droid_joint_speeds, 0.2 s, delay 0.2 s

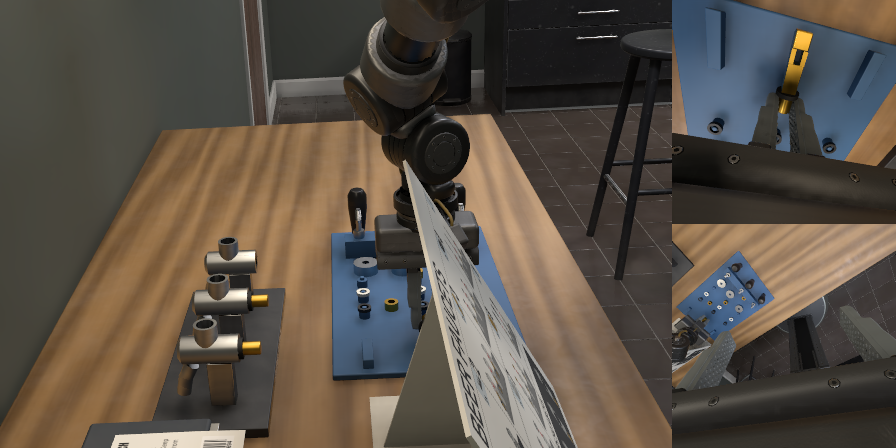R joints 149 -9 -131 96 -29 53 -157, 456 20 511, 0 0 -100, 0 -100 0, 110. L joints 70 62 -122 113 -46 -26 -115, 323 413 34, 0 0 -100, 93 37 0, 13. Torso joints 909. Camera 67 1291 552, 35 -85 -40, -93 -36 -5

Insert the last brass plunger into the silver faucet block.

[0.00, 0.00, 0.00, -0.01, 0.00, 0.00, 0.00, 0.00, 0.35, 0.11, 0.15, 0.32, -0.50, 0.13, 0.79, 1.00, 0.000]
